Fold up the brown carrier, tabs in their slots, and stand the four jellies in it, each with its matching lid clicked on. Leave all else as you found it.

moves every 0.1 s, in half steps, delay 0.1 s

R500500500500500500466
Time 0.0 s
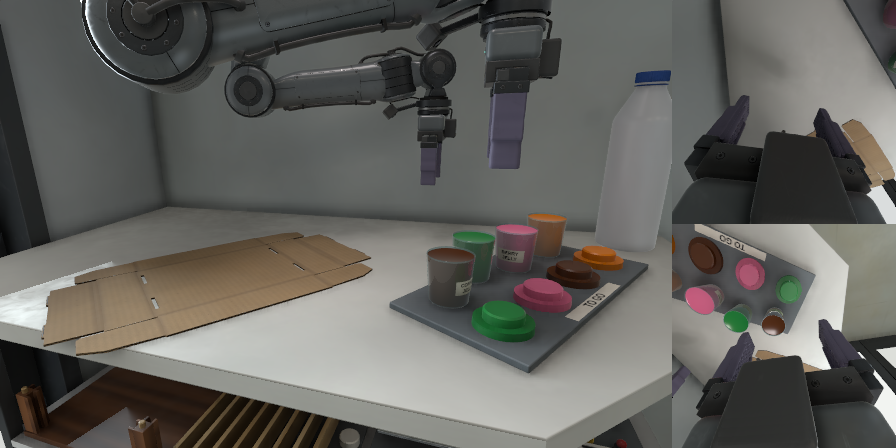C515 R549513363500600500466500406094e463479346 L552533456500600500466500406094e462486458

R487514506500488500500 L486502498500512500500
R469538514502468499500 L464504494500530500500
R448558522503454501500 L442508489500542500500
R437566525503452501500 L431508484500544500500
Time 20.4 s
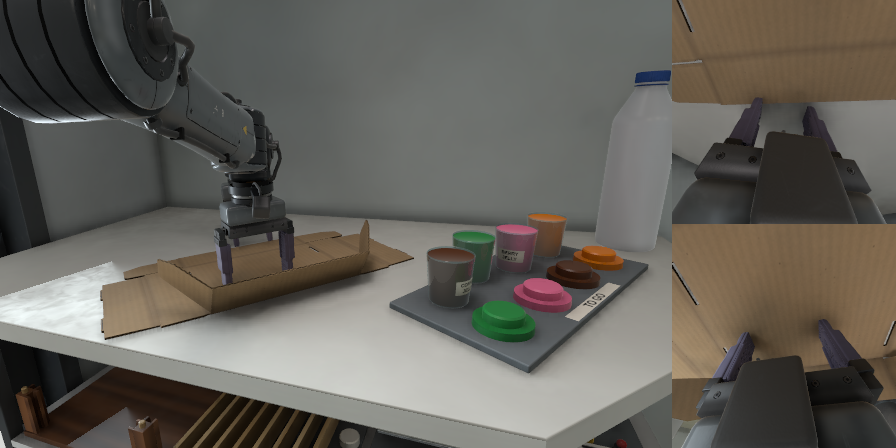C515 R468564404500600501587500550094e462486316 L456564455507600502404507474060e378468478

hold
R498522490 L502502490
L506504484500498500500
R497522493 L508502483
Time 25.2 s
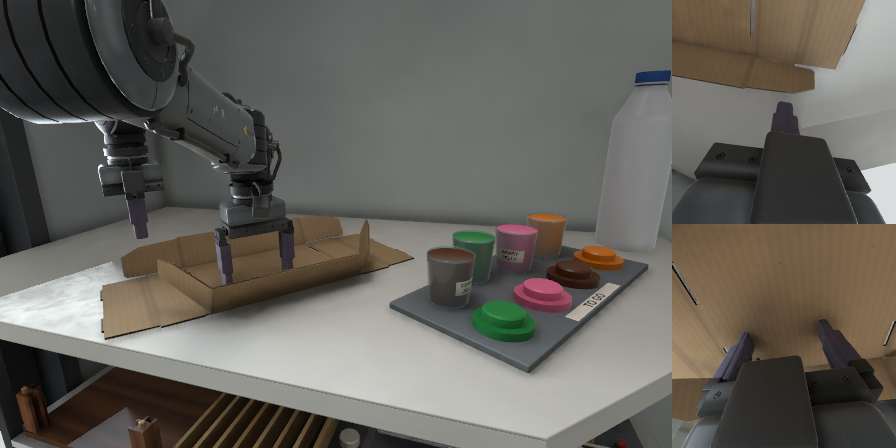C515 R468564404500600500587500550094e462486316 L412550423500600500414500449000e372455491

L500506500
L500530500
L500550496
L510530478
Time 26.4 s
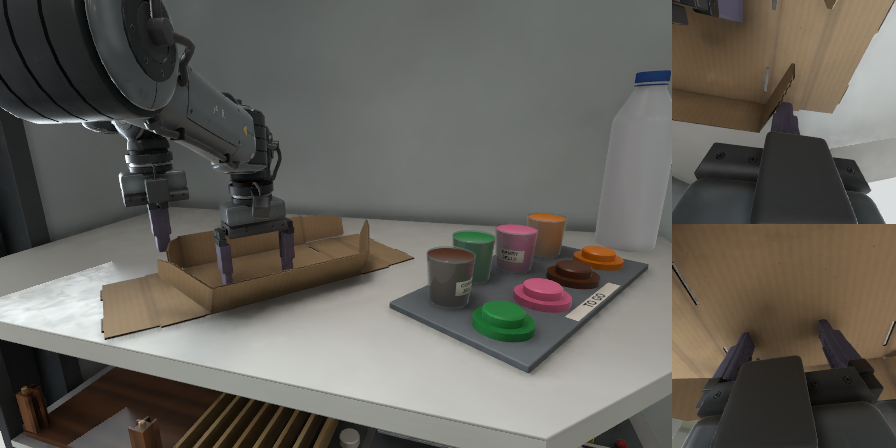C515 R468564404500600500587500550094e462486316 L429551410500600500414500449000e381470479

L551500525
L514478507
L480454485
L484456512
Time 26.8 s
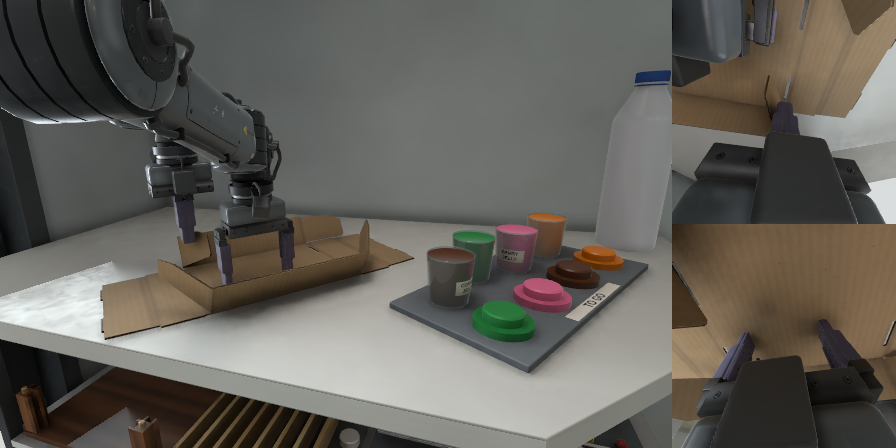C515 R468564404500600501587500550094e462486316 L436547411500600500414500449000e378471474

L507470549500500500500
L528484560
L541498560
L550504561
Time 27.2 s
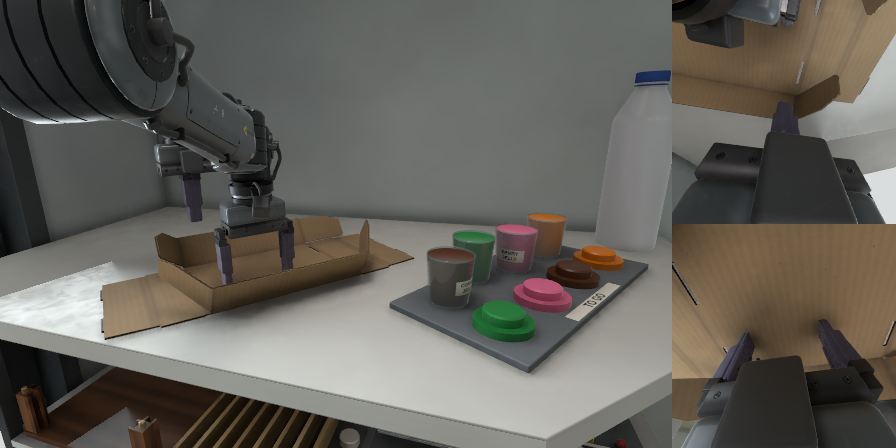C515 R468564404500600500587500550094e462486316 L440541421500600500414500449000e373467475

L557506566
L567508573
L569508574
L569508572
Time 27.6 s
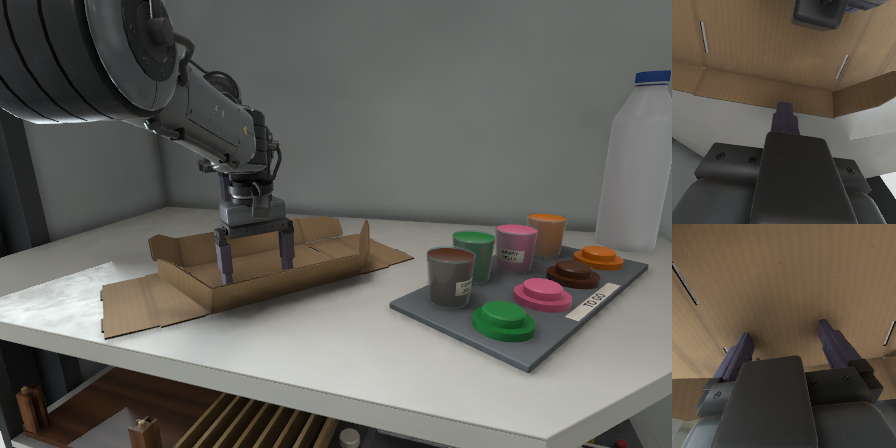C515 R468564404500600500587500550094e462486316 L453543436500600499414500449000e364470448

L568506570
L568506570
L569508569
L572512566
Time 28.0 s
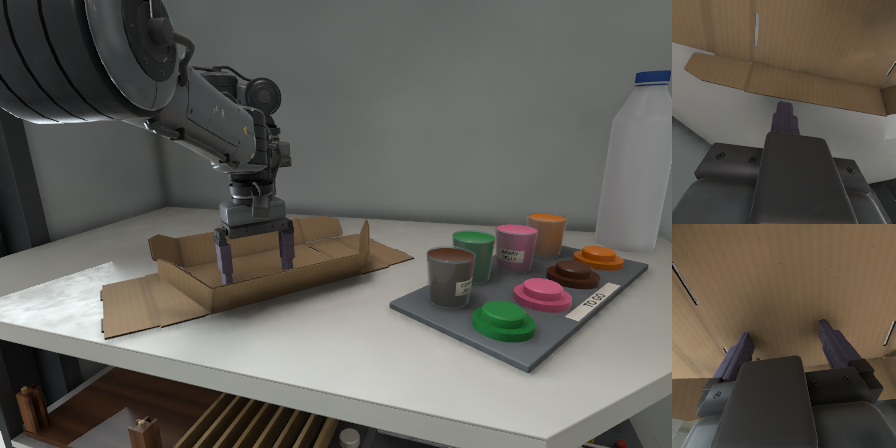C515 R468564404500600500587500550094e462486316 L468544452500600499414500449000e378478434

L574516560
L575518553
L569518545
L555524534
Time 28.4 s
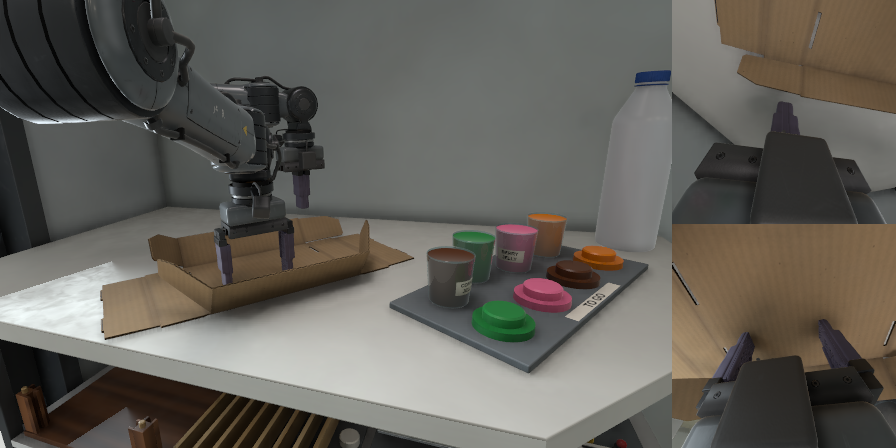C515 R468564404500600500587500550094e462486316 L485548465500600499414500449000e398485435

L528544518
L509552496
L510526473
L520496458
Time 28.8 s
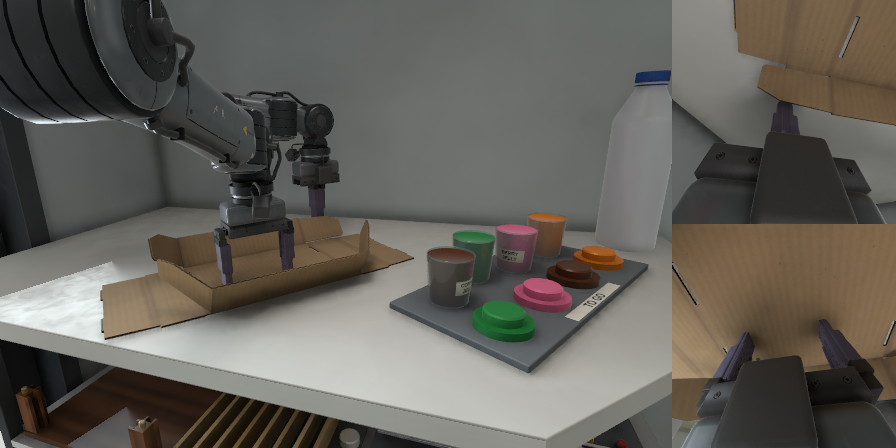C515 R468564404500600500587500550094e462486316 L491557468500600500414500449000e408486437

L524484452
L521484446
L510482440
L495484436
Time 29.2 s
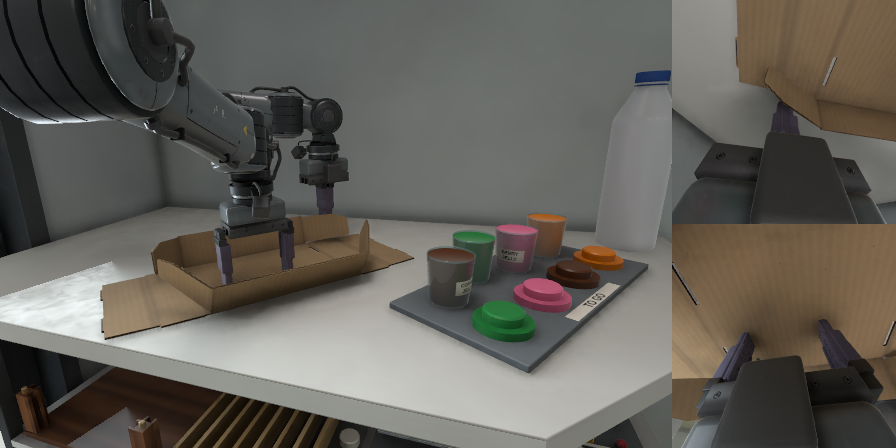C515 R468564404500600500587500550094e462486316 L496553457500600500414500449000e408486438

L477490436
L462496442
L450502453
L455496470
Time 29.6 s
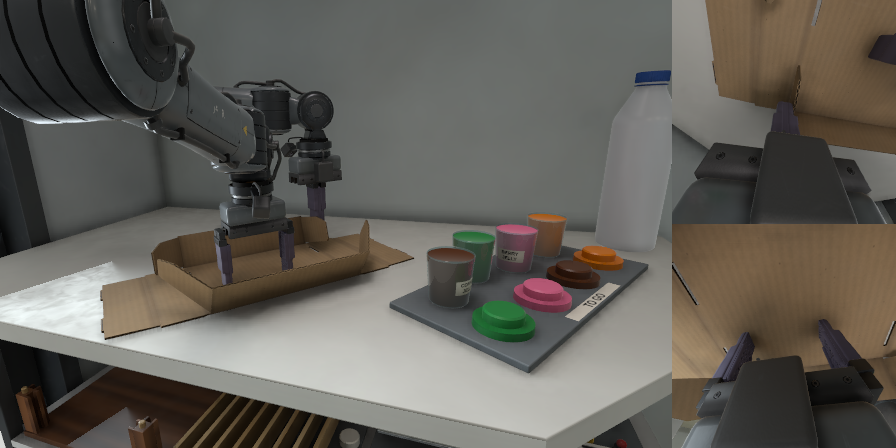C515 R468564404500600500587500550094e462486316 L490551444500600500414500449000e402486440

L496470495
L538450515
L565458516499500503500
L575478505498500505540
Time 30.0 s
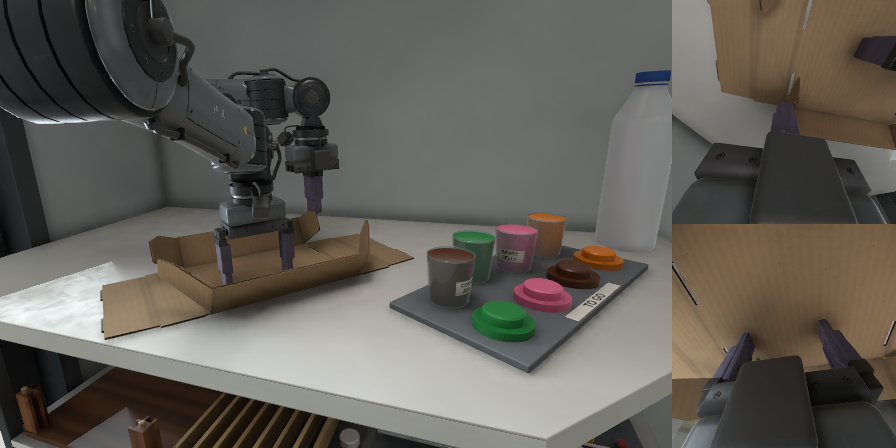C515 R468564404500600500587500550094e462486316 L492544444500600500414500449000e400485441

L586500495497500503540
L591520491497500503540
L584538492497500503540
L569554497497500503540
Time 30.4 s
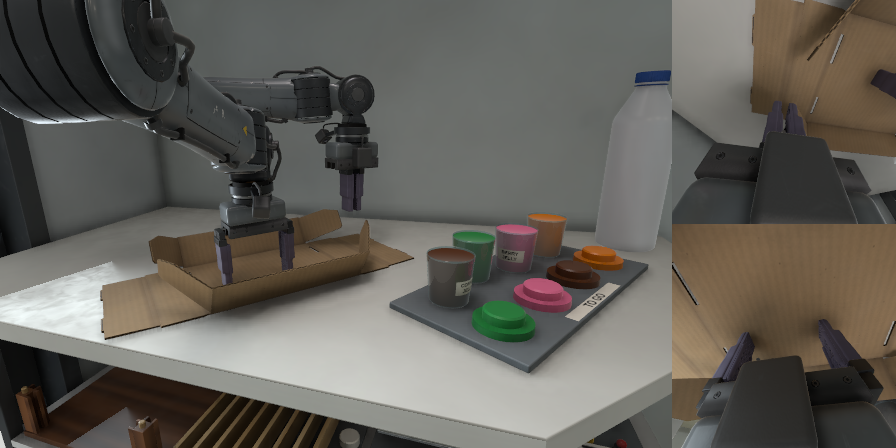C515 R468564404500600500587500550094e462486316 L512546443497600498414496450016e420486440

L545568501499500503530
L525572502499500503500
L507560501497500503500
L500542500
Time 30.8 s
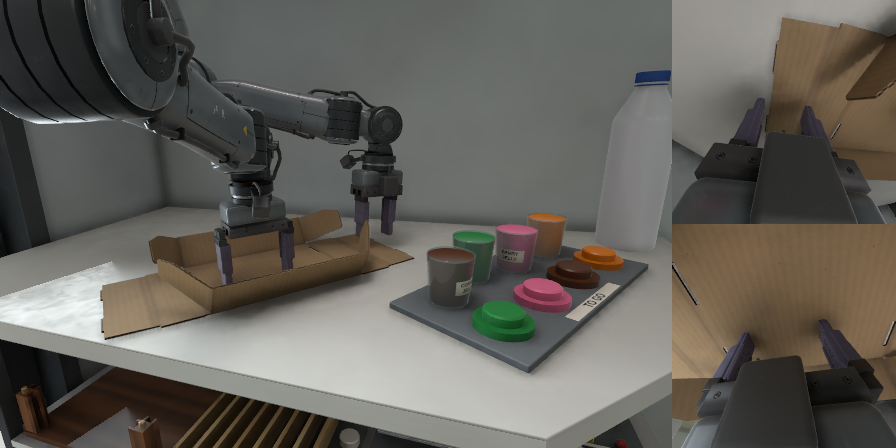C515 R468564404500600500587500550094e462486316 L521560443493600496414493450053e436484438

L497520499
L497506499
hold
hold
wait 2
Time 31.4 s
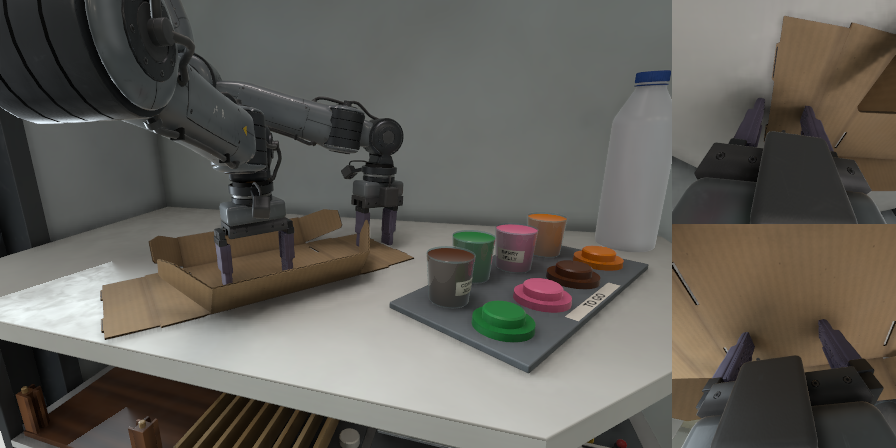C515 R468564404500600500587500550094e462486316 L521564443493600496414492450053e438483437

hold
L498502501
L499502503
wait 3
R499522489 L491504495
L485506491
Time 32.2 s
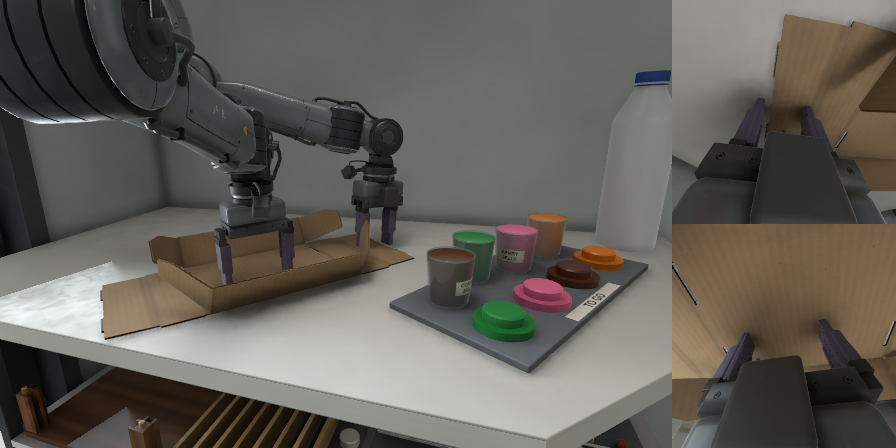C515 R468564404500600501587500550094e462486316 L521564443493600496414492450053e438483437

R502522490 L482508489499502503500
R505522491 L483508488499502503500
L486502489
R506522493 L490496492
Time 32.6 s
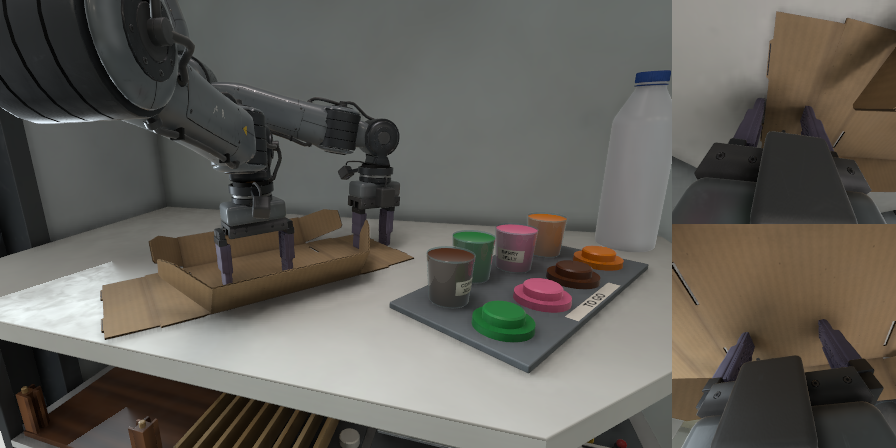C515 R468564404500600501587500550094e462486316 L519564442494600497414493450054e436484437

L490484492
L486476489
L478472486
L472470482
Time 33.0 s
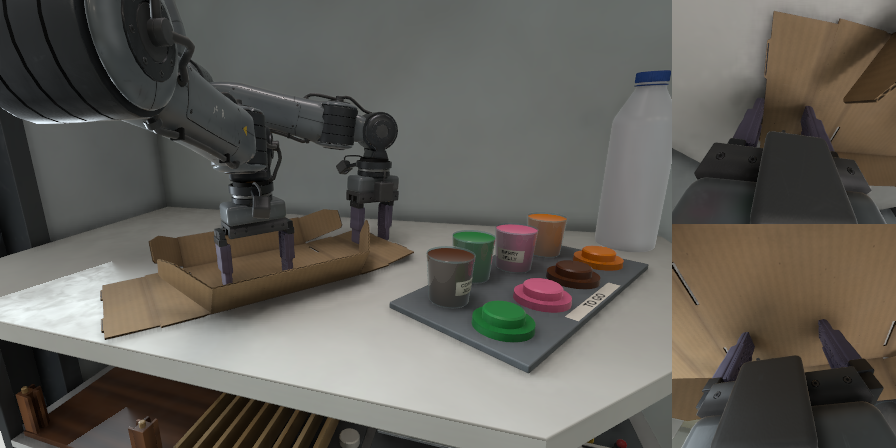C515 R468564404500600500587500550094e462486316 L518560442495600497414494450055e434484437

R505522491 L464474479
L460478476
L458486475
R502522490 L465492481
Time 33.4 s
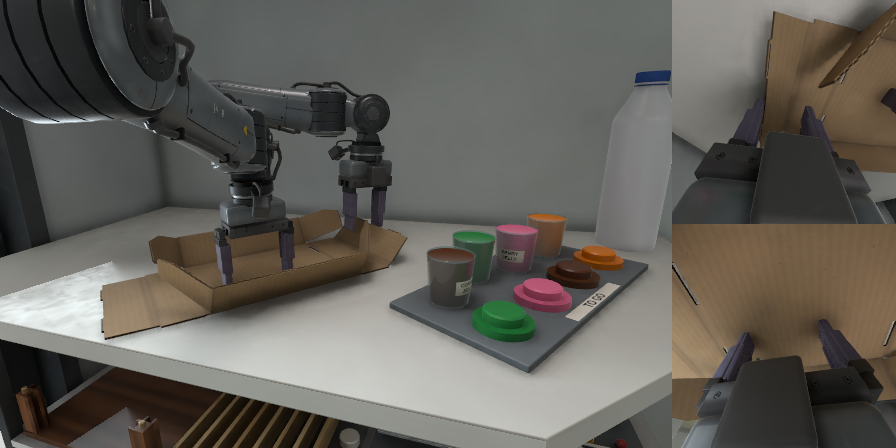C515 R468564404500600500587500550094e462486316 L514552440495600497414495450055e427485438

L512502508501500497500
L565508536505500491500
L595506553504500494500
L596512550
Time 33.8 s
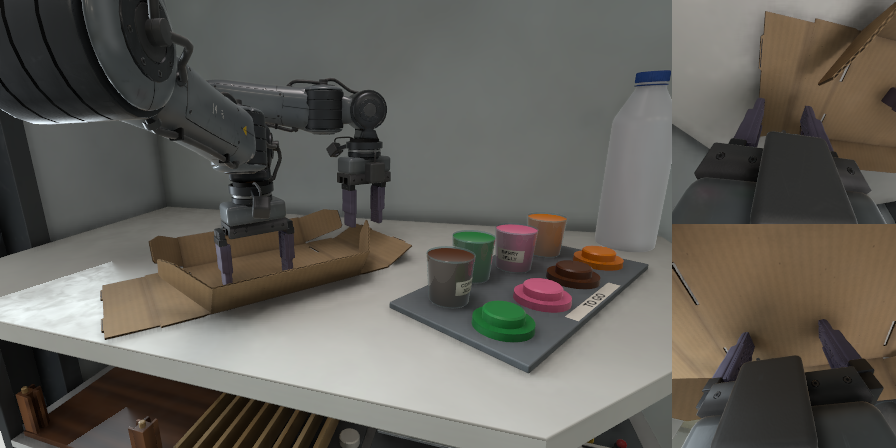C515 R468564404500600501587500550094e462486316 L518552442499600499414499450053e429485439

L570542538e586472500
L541566523e565474497
L505550502e522490494
L482514489
